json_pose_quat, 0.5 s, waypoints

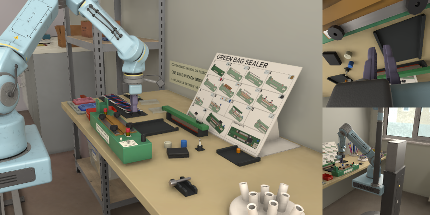R 483 7 108, 0 0 -100, 13 99 0, 12. Base. Camera 79 -977 417, 44 85 -28, 89 -46 0
{"arm": {"position": [0.483, 0.007, 0.108], "rotation": [0.000, 0.066, 0.998, 0.001], "gripper": 0.012}, "base": [0.000, 0.000, 0.000]}

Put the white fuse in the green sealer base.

{"arm": {"position": [0.558, -0.088, 0.098], "rotation": [-0.001, -0.386, 0.922, 0.001]}}
